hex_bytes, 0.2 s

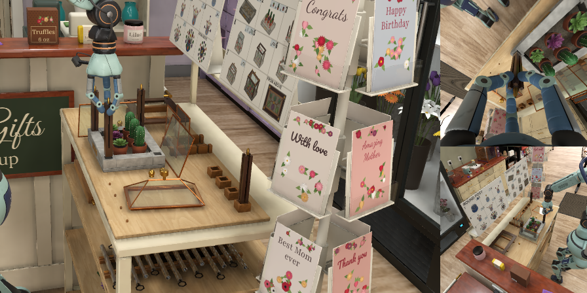R -265 573 1618, 3 100 -7, 82 1 57, 12, tips 0 -8 146, 10 11 147, -19 4 149. Base. Camera 1617, 3 38 93, 100 -7 0

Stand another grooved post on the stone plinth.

7FC80981A7E680481DFFF800800800800800800800800800800800800
